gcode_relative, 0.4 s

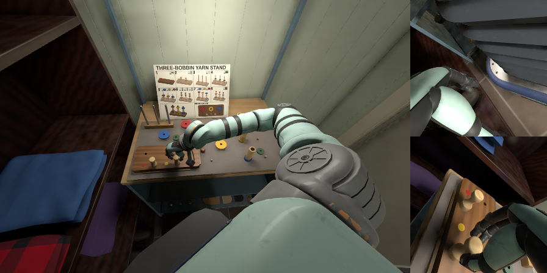R 395 -140 913, 0 -1 -100, 80 60 -1, 25, tips 13 20 104, 19 58 105, 3 58 105. L 39 246 467, -25 13 -96, -85 44 28, 81, tips 13 10 103, 18 -89 104, 3 -90 105. Base. Head -36 48. Camera 86 -47 1435, 50 -39 -77, -58 -81 3

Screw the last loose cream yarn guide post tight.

T1 G91 G1 X0.8 Y-1.1 Z0.2 A-0.1 B0.0 C43.8 S25.9
T1 M100 (index) -1.0 0.5 -0.1
T1 M100 (middle) 0.0 0.9 0.1
